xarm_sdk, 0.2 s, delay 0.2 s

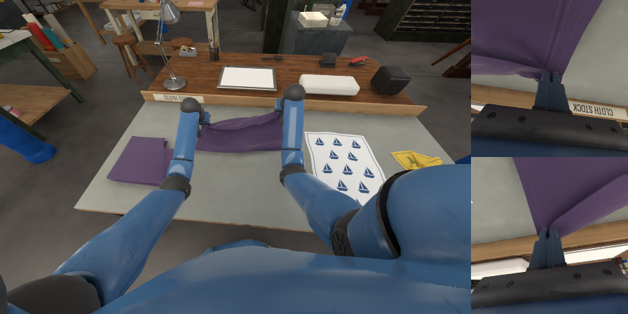R 709 -378 955, 52 -15 -84, 28 96 0, 4. L 747 26 912, 48 -14 -87, 28 96 0, 3. Base. Head -11 55. Camera 101 -14 1500, 56 -11 -82, -20 -98 0
right.set_servo_cartesian([708.6, -378.3, 954.7, 179.8, 33.0, 163.7])
right.set_gripper_position(35)
left.set_servo_cartesian([747.1, 25.8, 911.9, -179.8, 30.1, 163.6])
left.set_gripper_position(27)
base.move(0.0, 0.0, 0.0)
head.move(-11.3, 55.1)

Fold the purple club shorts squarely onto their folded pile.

right.set_servo_cartesian([708.5, -378.5, 955.2, 179.8, 33.0, 163.7])
right.set_gripper_position(20)
left.set_servo_cartesian([747.1, 25.8, 911.3, -179.9, 30.0, 163.6])
left.set_gripper_position(7)
base.move(0.1, 0.1, 0.0)
